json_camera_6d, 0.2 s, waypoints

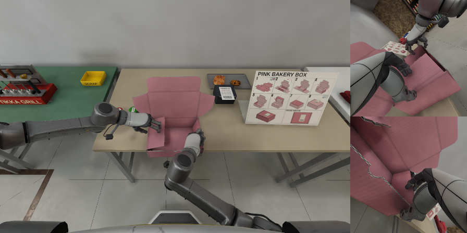R 115 137 724, 50 32 81, 9 -95 31, 64, tips 12 11 133, 28 87 135, 3 95 135, -11 44 70. L -116 70 734, 32 45 83, -94 23 23, 50, tips 13 -18 134, 26 -85 136, 7 -84 136, -11 -43 71. Base. Head 0 52. Camera 731, 0 -62 -79
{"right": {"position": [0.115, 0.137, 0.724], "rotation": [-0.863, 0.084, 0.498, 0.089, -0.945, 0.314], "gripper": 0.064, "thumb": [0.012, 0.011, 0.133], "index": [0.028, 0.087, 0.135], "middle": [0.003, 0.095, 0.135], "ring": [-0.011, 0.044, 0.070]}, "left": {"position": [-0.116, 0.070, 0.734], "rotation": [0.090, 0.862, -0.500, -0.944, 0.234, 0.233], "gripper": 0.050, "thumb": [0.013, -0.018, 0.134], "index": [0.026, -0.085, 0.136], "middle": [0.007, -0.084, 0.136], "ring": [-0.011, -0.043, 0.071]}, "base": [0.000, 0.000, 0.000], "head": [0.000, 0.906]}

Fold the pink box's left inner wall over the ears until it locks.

{"right": {"position": [0.116, 0.141, 0.729], "rotation": [-0.864, 0.095, 0.494, 0.089, -0.938, 0.336], "gripper": 0.049, "thumb": [0.012, 0.013, 0.133], "index": [0.026, 0.085, 0.135], "middle": [0.007, 0.090, 0.135], "ring": [-0.011, 0.044, 0.071]}, "left": {"position": [-0.116, 0.070, 0.735], "rotation": [0.088, 0.860, -0.503, -0.945, 0.232, 0.230], "gripper": 0.050, "thumb": [0.014, -0.019, 0.135], "index": [0.025, -0.085, 0.136], "middle": [0.007, -0.084, 0.136], "ring": [-0.011, -0.044, 0.071]}, "base": [0.000, 0.000, 0.000], "head": [-0.001, 0.906]}
